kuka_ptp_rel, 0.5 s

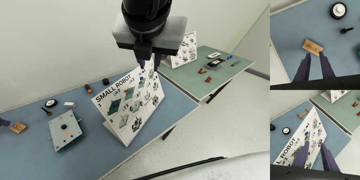R joints 136 24 -98 115 -78 99 116, 415 -123 1202, 50 -29 -82, -51 -86 0, 36. L joints 93 80 -99 74 -85 76 0, 460 582 940, 15 -3 -99, 10 -99 5, 27. Torso joints 399. Base. Camera 149 -16 1370, 68 -14 -72, -20 -98 0

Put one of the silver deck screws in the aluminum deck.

L: PTP_REL {A1 -3.26, A2 -9.03, A3 -1.57, A4 -8.66, A5 0.27, A6 3.21, A7 11.57}
